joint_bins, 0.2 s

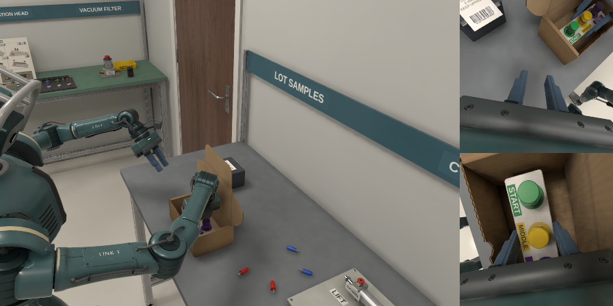R joints 76 6 -79 59 -94 75 -40, 551 56 46, 0 34 -94, 100 2 1, 54. L joints 45 65 -35 103 -90 71 -23, 507 292 139, 38 -47 -80, -77 -64 1, 30. Torso joints 403. Base. Camera 194 -849 864, 40 77 -50, 89 -45 2

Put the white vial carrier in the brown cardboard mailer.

124 127 126 124 126 124 125 111 128 128 128 128 128 128 128 69 128 128 128 128
